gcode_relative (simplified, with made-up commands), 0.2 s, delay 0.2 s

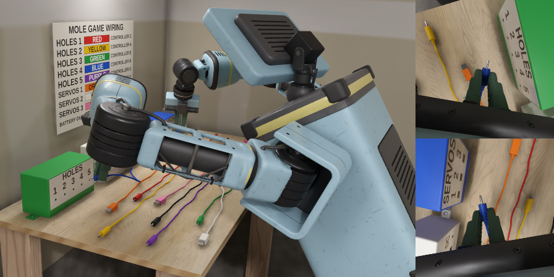R 615 -211 87, 18 -19 -97, -83 -55 -5, 12. L 536 275 86, 11 28 -95, 93 -36 0, 12. Base. Camera -160 1042 506, 45 -84 -30, -87 -48 6

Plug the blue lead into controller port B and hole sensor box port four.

T1 G91 G1 X-6.5 Y40.2 Z-1.4 A1.1 B-0.4 C8.0 S0.1
T2 G91 G1 X0.7 Y-2.3 Z-1.7 A-0.2 B0.1 C-7.3 S0.0
